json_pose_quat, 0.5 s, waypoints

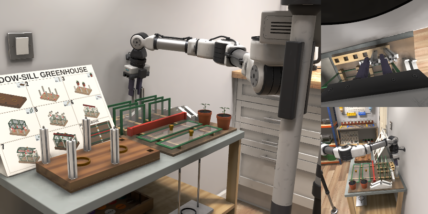R 911 -103 122, 17 -1 -98, -1 -100 1, 30. Base. Camera -202 957 446, 65 -72 -25, -74 -67 1
{"arm": {"position": [0.911, -0.103, 0.122], "rotation": [0.004, 0.996, -0.003, 0.087], "gripper": 0.030}, "base": [0.000, 0.000, 0.000]}

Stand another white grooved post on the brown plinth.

{"arm": {"position": [0.911, -0.103, 0.120], "rotation": [0.004, 0.996, -0.004, 0.088], "gripper": 0.000}}
